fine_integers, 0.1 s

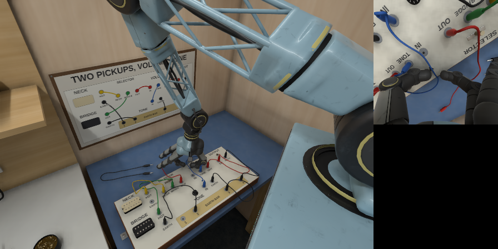R 508 -181 45, 6 3 -100, 87 48 7, 18, tips 0 -22 157, 30 123 158, 0 20 160, -30 125 157. Base. Camera 182 341 724, 44 -68 -59, -84 -55 2
50780,-18059,4460,15724,26723,902,1783,0,-2155,15745,3034,12321,15840,0,1958,15983,-3034,12470,15689,0,0,0

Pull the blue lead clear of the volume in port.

50804,-18047,4400,15718,26720,916,960,0,-1795,15746,3034,12446,15731,0,1515,15981,-3034,12498,15664,2,0,0
